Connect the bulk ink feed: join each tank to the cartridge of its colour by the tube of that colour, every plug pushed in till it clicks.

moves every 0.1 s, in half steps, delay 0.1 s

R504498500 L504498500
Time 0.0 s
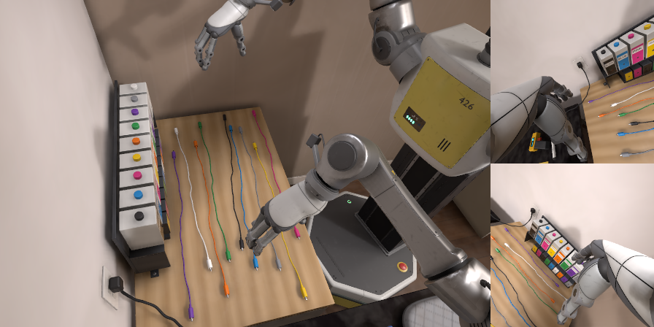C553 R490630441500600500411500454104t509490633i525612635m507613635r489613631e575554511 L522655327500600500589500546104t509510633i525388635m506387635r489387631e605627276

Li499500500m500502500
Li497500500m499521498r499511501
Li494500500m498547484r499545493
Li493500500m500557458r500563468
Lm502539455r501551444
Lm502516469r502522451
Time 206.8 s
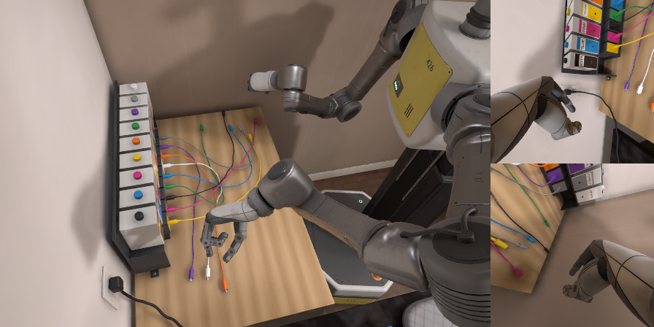C553 R521696490508574566401501511011t515531634i516570636m507547580r489544571e605706484 L491673320481575436596500471011t515469634i516430636m506453580r489457571e570589283

R502530502e498532502 L502528502e498534502
R502546502e500544500 L502544502e496548501
R502552502e504546501 L502552502e493550503
R502552500e504546501 L502550500e493550503
R502546500e500544500 L502546500e496548501
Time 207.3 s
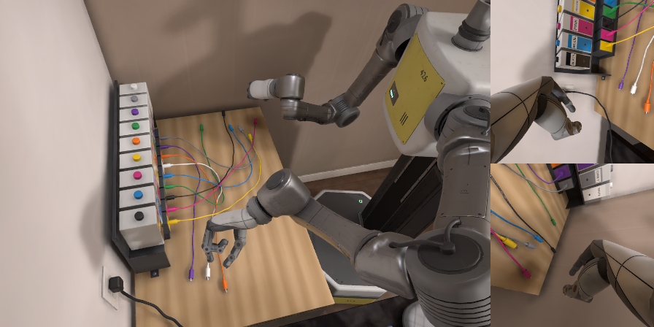C553 R521707490508574566401501511011t515531634i516570636m507547580r489544571e606714484 L491683320481575436596500471011t515469634i516430636m506453580r489457571e570598283

R502540502e496542499 L502540500e498544502
R502540502e496542499 L502538502e498544502
R502540502e496542499 L502538502e498544502
R502540500e496542499 L504540503e498544502
R502532500e492542499 L504532503e500540502
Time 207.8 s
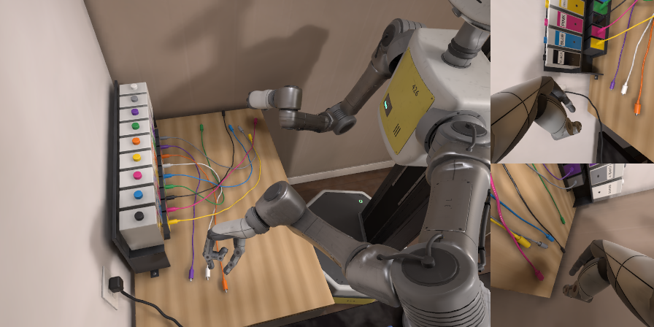C553 R521718490508574566401501511011t515531634i516570636m507547580r489544571e606725484 L491694320481575436596500471011t515469634i516430636m506453580r489457571e570609283

R502520502e490532499 L502518502e502528500
R502506502
L502496502
hold
hold
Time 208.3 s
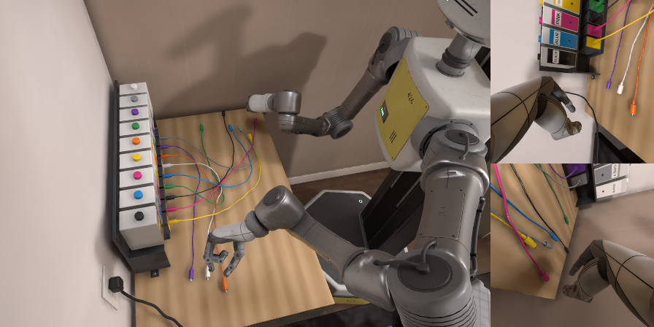C553 R521721490508574566401500511011t515531634i516570636m507547580r489544571e605731484 L491698320481575436596500471011t515469634i516430636m506453580r489457571e570615283

R502504502502500500500
R500528498514500500500
R501554496527500498500
R499570496535498497500
R499568496533498497500
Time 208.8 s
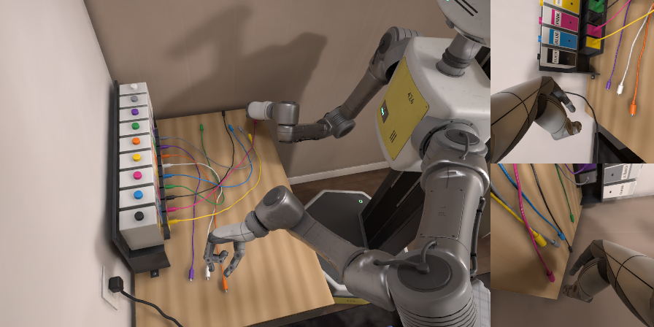C553 R521728490509566575401500511011t515531634i516570636m507547580r489544571e608732486 L491698320481575436596500471011t515469634i516430636m506453580r489457571e570615283

R500560498522498499500
R502544500
R502524500502500500500
hold
hold
